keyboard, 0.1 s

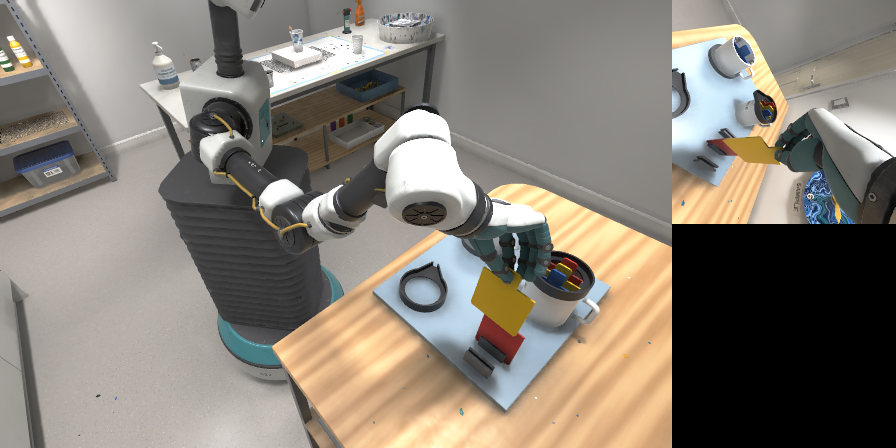R 217 398 319, 36 88 -30, 75 -8 65, 0, tips 15 41 125, 21 55 126, 3 55 126, -13 49 122, -28 50 110. Base. Camera 647, -4 68 73, 100 6 0

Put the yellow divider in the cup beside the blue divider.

> d7 r10 w20
